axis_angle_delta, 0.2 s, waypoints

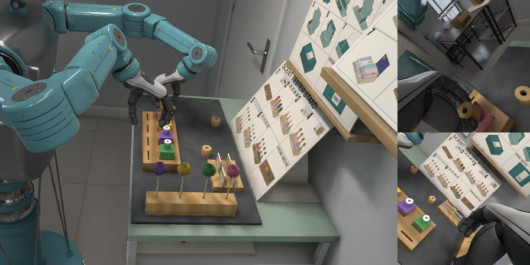R 420 -201 213, 0 0 -100, 100 6 0, 50, tips 15 14 124, 24 79 125, 7 79 125. L 483 110 97, -1 0 -100, 97 -23 0, 24, tips 15 -26 124, 24 -66 125, 6 -65 125. Base. Camera 376 -1062 715, 17 84 -52, 98 -12 13

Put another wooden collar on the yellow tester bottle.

right position: 0.0 0.0 0.0; gripper: 5.0; thumb: 0.0 0.0 0.0; index: 0.0 0.0 0.0; middle: 0.0 0.0 0.0
left rotation: 0.00 0.00 1.00 1.0; gripper: 1.0; thumb: 0.0 -0.3 0.0; index: 0.0 0.1 0.0; middle: 0.0 0.1 0.0
base: 0.0 0.0 0.0
